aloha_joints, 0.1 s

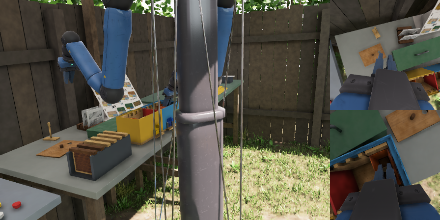R joints -7 8 88 11 -68 -22, 584 -110 119, 44 24 -87, 47 -88 0, 12. L joints 35 8 133 9 -109 -11, 451 433 346, 50 17 -85, 31 -95 0, 14. Torso joints 825. Base. Camera -950 395 505, 92 -30 -25, -32 -95 -6
[0.606, 0.132, 2.318, 0.157, -1.905, -0.198, 0.15, -0.129, 0.147, 1.532, 0.194, -1.190, -0.382, 0.13, 0.825, 0.000, 0.000, 0.000]

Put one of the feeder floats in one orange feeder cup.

[0.605, 0.132, 2.318, 0.157, -1.906, -0.197, 0.15, -0.128, 0.146, 1.529, 0.194, -1.187, -0.382, 0.24, 0.824, 0.000, 0.000, 0.000]
